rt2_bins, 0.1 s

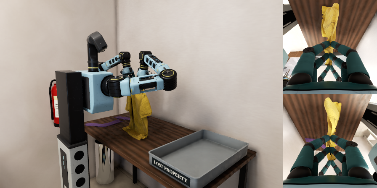R 368 -84 361, 6 26 -96, -100 0 -6, 0, tips 18 -7 132, 19 8 132, -19 5 131, -19 -5 131. L 367 39 363, 5 -26 -96, 100 0 5, 0, tips 18 9 131, 19 -7 132, -19 -8 131, -19 3 131. Base. Camera -483 -1104 562, 63 75 -18, 77 -64 0

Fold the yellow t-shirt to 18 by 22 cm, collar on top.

0 118 127 134 129 131 126 255 128 128 128 128 128 128 128 128 128 128 128 128 118 128 134 128 131 128 255 128 128 128 128 128 128 128 128 128 128 128 128 128 128 128
